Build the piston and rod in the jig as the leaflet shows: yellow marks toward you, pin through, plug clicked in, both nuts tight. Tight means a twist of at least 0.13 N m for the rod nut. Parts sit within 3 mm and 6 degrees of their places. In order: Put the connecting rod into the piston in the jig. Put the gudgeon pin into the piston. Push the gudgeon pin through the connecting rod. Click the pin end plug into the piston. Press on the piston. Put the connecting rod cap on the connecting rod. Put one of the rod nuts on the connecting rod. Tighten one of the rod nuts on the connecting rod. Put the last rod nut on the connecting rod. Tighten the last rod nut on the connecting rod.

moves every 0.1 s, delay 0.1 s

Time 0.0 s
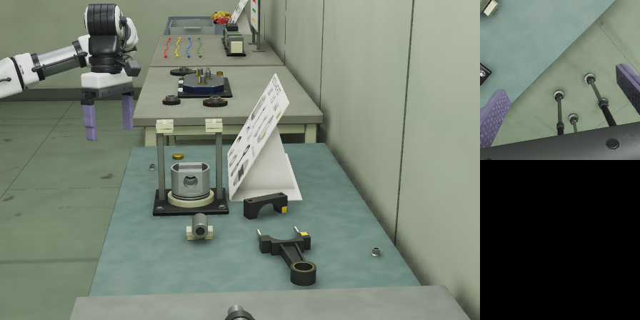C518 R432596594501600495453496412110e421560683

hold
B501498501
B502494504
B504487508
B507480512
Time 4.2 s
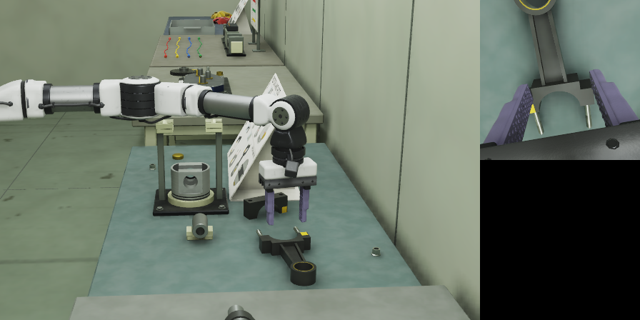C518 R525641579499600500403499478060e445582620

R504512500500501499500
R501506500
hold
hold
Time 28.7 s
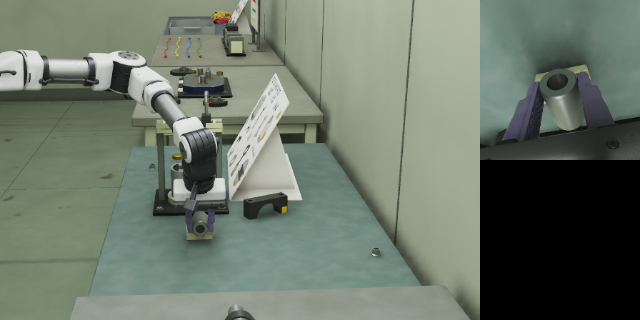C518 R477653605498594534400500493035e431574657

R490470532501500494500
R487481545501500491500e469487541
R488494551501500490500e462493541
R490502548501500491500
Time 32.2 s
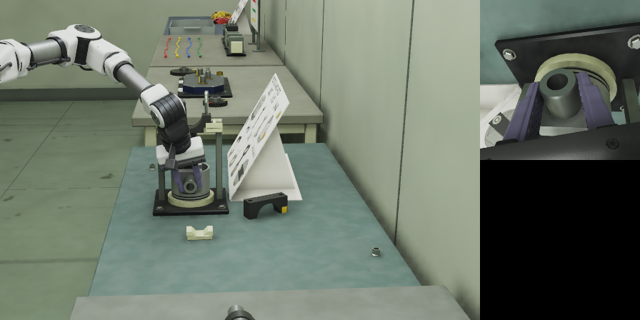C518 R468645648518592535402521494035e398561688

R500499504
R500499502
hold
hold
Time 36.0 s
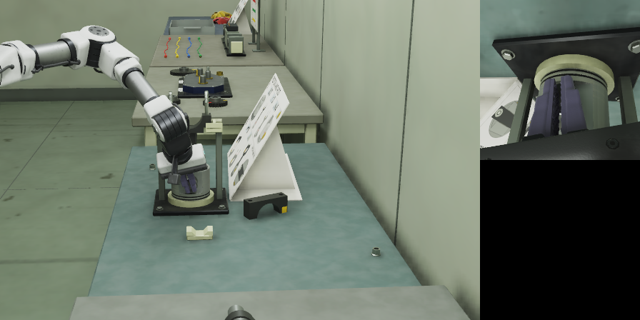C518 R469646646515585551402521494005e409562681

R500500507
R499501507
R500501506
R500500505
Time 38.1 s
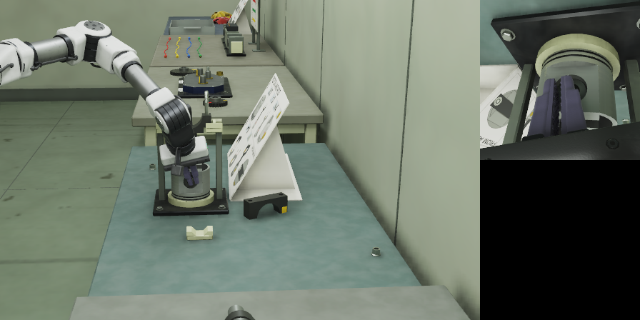C518 R471641650515585551403521493005e406559683

R533448485495485491500
R534447491492477485500
R532450499490470481500
R530454506489466479500e502498498
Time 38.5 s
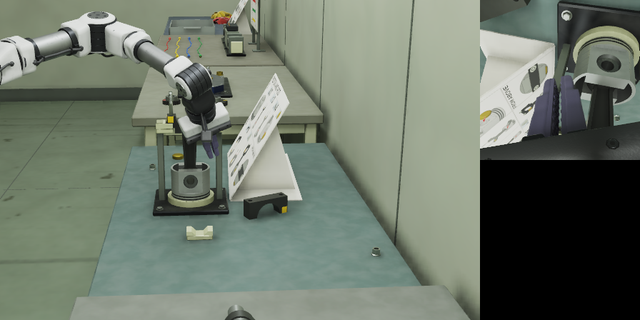C518 R485620644516586548412534468005e412552677

R527459515489464479500e499500501
R526463523488464479506
R522468532488464480500
R519474539488464481514
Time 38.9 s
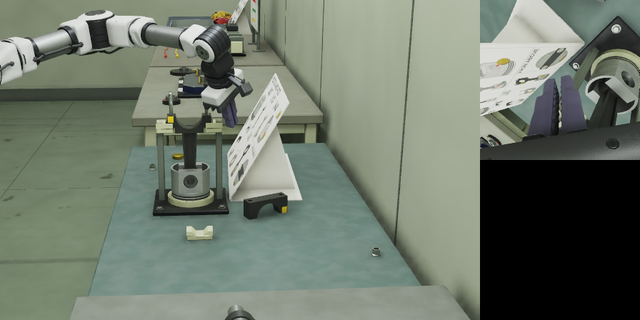C518 R496603651518589542453546424005e412551677

R514482546488464481500
R511488550487464482521
R506494551487464482500
R502498551487463483528
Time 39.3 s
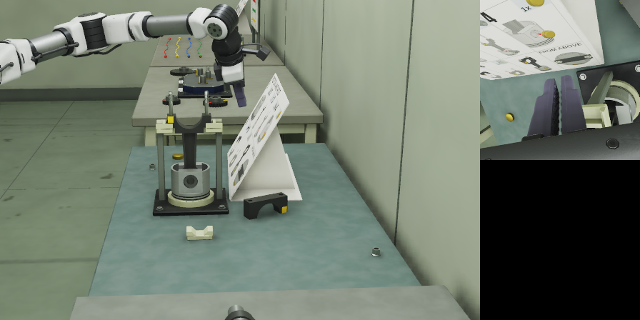C518 R501596670521591536510535407007e407553681

R497503552486463484500
R493507551486463485511
R489512550486462485500
R486514547486462486508
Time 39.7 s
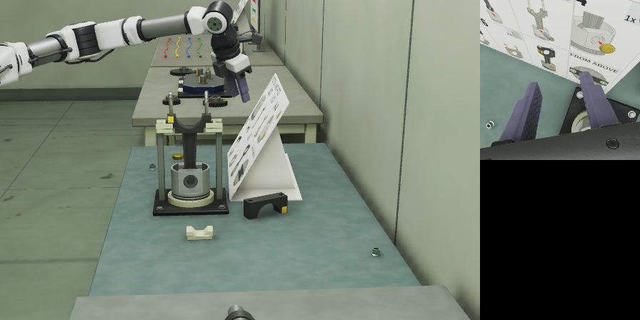C518 R499598694525592530568505427040e397560688

R482517546485462487500e477525513
R479519544485462487507e475526511
R477522542485462488500e475528509
R476522540485462489500e475526507
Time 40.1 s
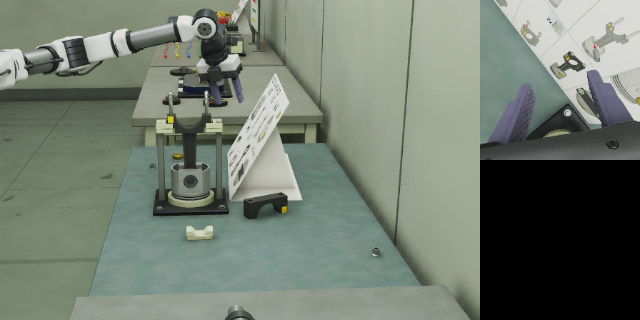C518 R492605710527593525593481468055e389568692

R475525539484462489500e476525506
R474525538484462490500
R473525537484462491500
R471526535483461492500
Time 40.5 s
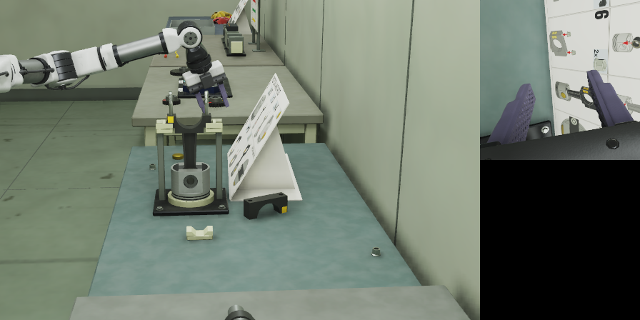C518 R481615726529594519590466526055e380578694

R471527534483461492500
R470528533483462493500
R470528533483462493500
R470528532483462494500
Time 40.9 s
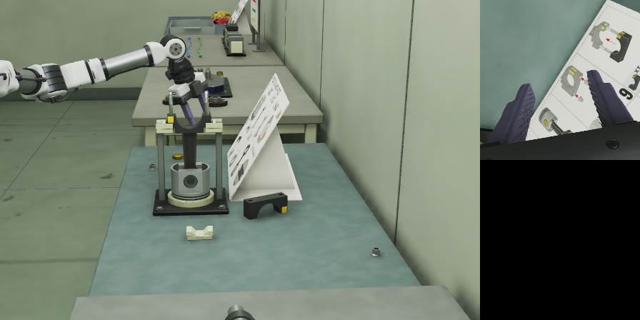C518 R467628742532594511551473582055e370590694

R469529532482462495500
R470530532483463496500
R472529530486470497500
R475528527490479498500
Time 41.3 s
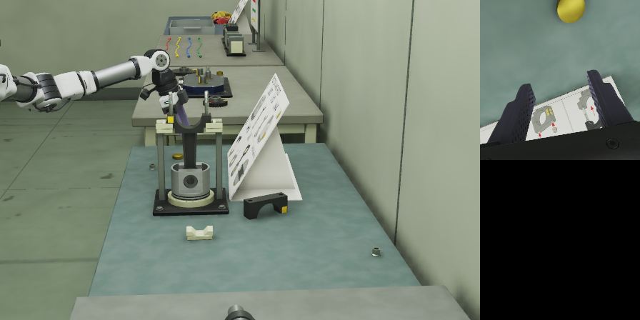C518 R455640755534594506502493600055e367595693

R480524523494487499500
R485521517497493500500
R492515511499497500500
R497510506
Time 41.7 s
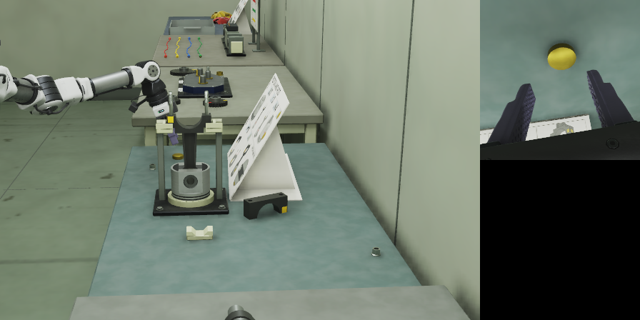C518 R448648762534594504489500599055e368596692

R499505502
hold
hold
hold
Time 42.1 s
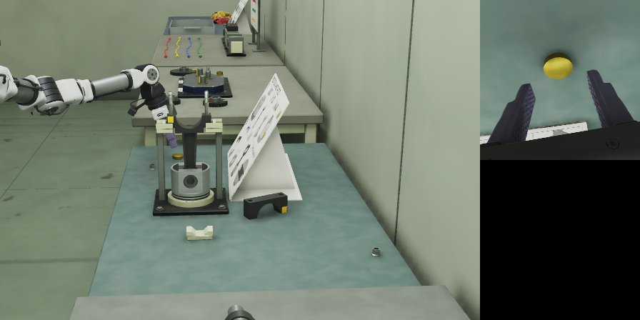C518 R448650763534594504489499599055e369596692

R502502501
R503505501
R505510500
R507514500
R508516500
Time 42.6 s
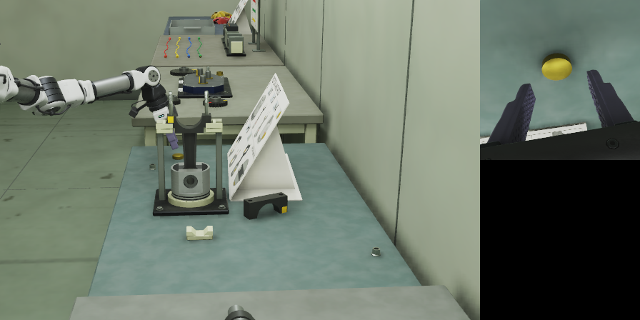C518 R449652763534594504489499599055e370596692

R507515501499500500500
R505512500
R504508500
hold
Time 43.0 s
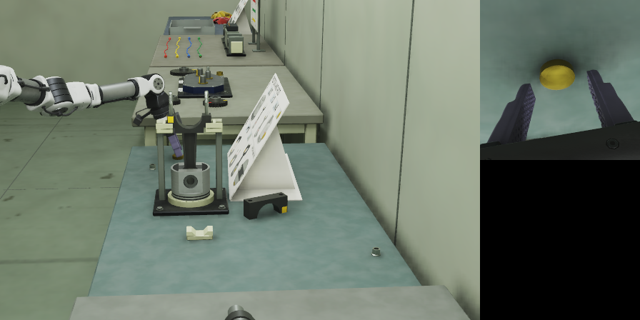C518 R452658763534594503489501599055e376596691

hold
hold
R499500500500500500460
R500500500500500500460
R500500500500500500460
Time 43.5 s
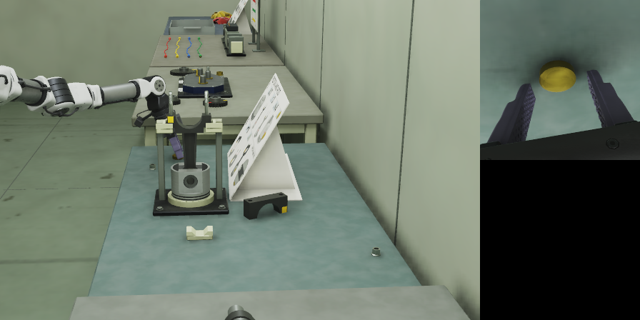C518 R452659763534594503489500599055e376596691

hold
R500500500500500500460
hold
hold
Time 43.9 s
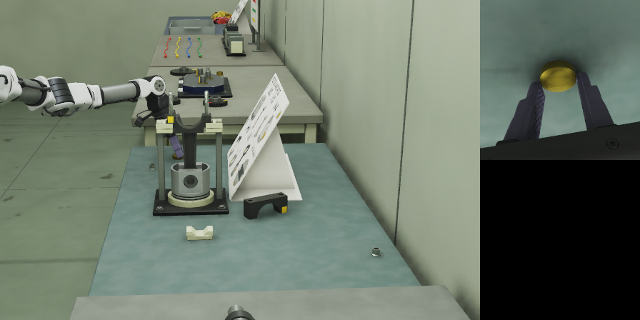C518 R452659763534594503489500599034e376596690

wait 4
R500500501e498493502
Re497488505
Re496486505
R500499500e496487505
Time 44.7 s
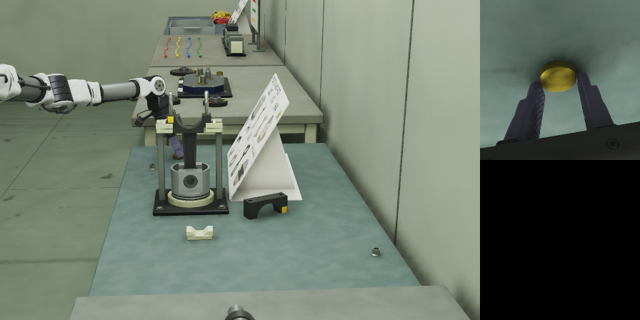C518 R452659763534594503489500599034e376594691

Re497487504
Re498487504
R500498500e499485504
R498489499e491488504
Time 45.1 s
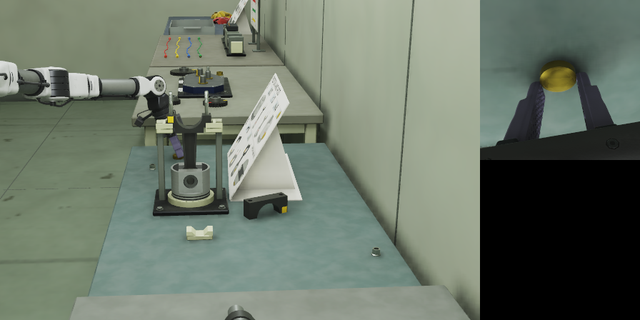C518 R452659763534594503489500599034e375589693

R495476498501501500500e482489506
R486464493505504503500
R477458488509507506500
R466458483513511510500
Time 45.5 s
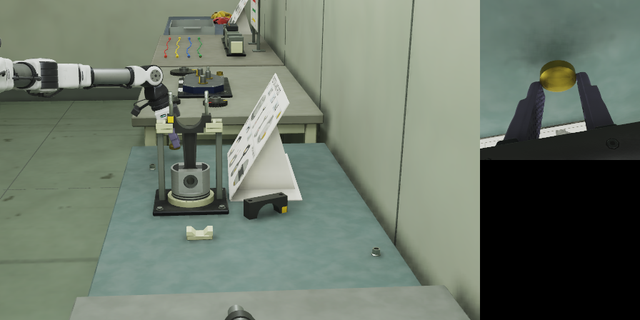C518 R449648761531595507493495600034e367583696

R459461481516515513500
R454465480517516516500
R451468480517516518500
R448470481516517519500
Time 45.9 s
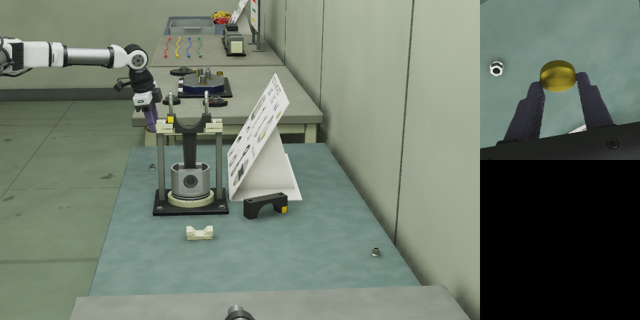C518 R431633753516596524515474595034e345569698

R447472482515517520500
R449473484513515520500
R452475485511513520500
R459478488509511517500
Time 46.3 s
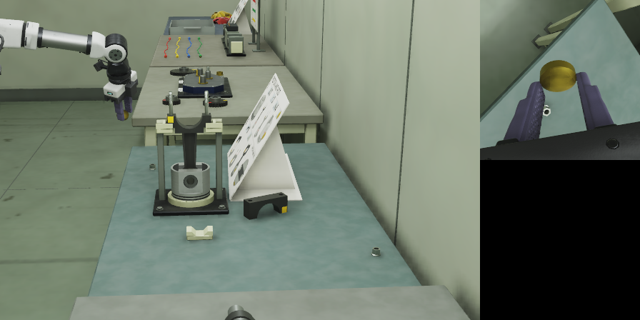C518 R410622745498591542544464582034e329553694

R467483490507509513500
R473486492504506509500
R476487493503503506500
R484491495
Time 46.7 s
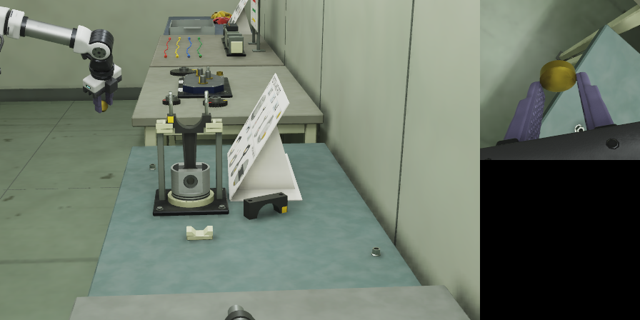C518 R397615741488586550559466573034e321543688

hold
R499500500500500501500
hold
hold
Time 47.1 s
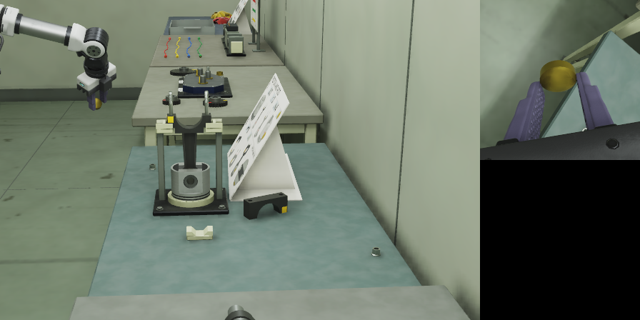C518 R394614740486585551560466572034e318541687

B501498500
B502494500
B504488500
B505483500
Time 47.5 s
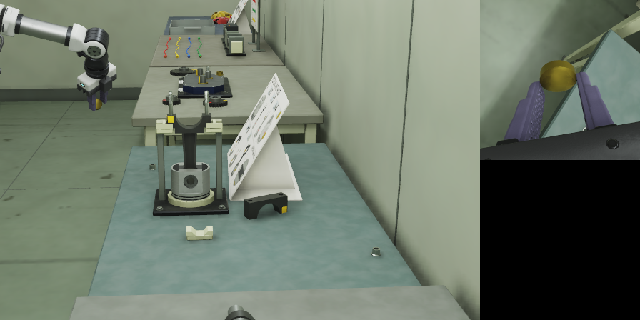C518 R394614739486585551560466572034e318541686

B507478500
B509473500
B511468500
B512465500
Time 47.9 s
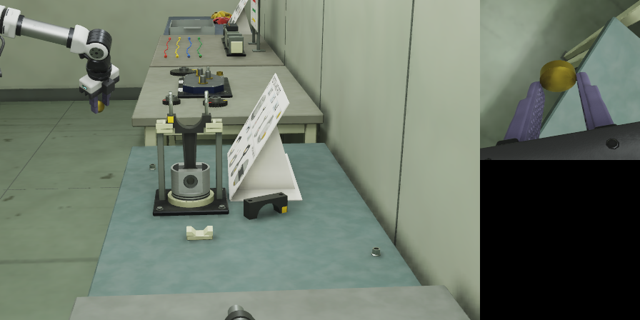C518 R398614729487585551560466572034e322541677

R500499499 B513462500
B513459500
B514457500
B514456500
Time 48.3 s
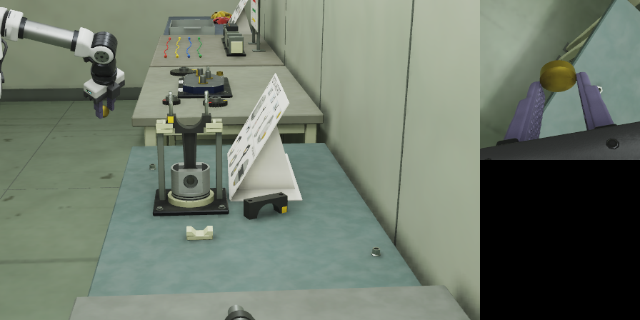C518 R405614713486585551560466572034e328541662

B515455500
B515455500
B515456500
B514457500
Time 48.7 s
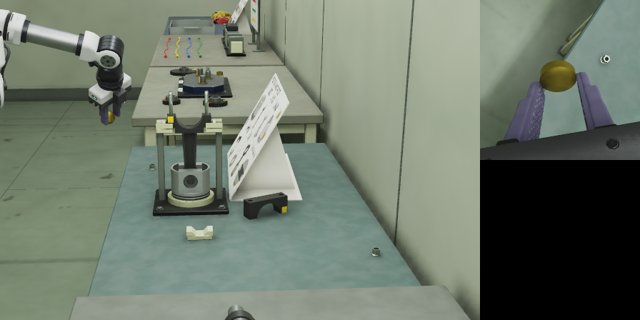C518 R412614695486585551560466572034e335541644

B513459500
B512462500
B512466500
B511469500
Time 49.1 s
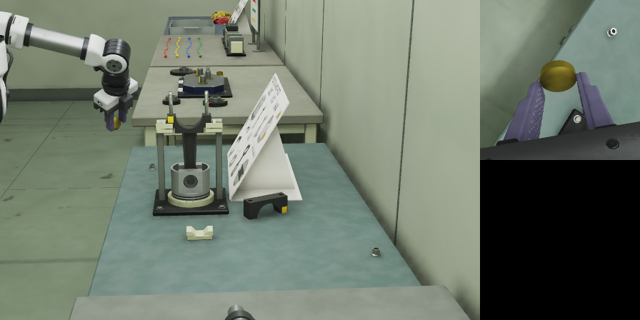C518 R419614679486585551560466572034e342541627

B509473500
B507478500
B505483500
B504488500
